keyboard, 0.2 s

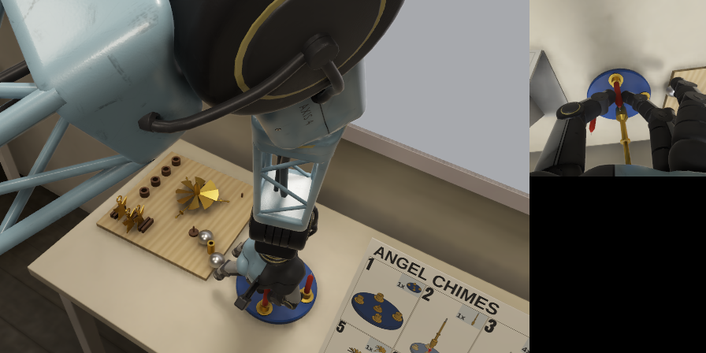R 74 767 473, 2 99 17, -81 -8 58, 6, tips 0 -14 175, 30 96 176, 0 15 177, -30 98 175. Camera 852, 6 70 72, 100 -9 0

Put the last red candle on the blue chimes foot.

> f5 x6
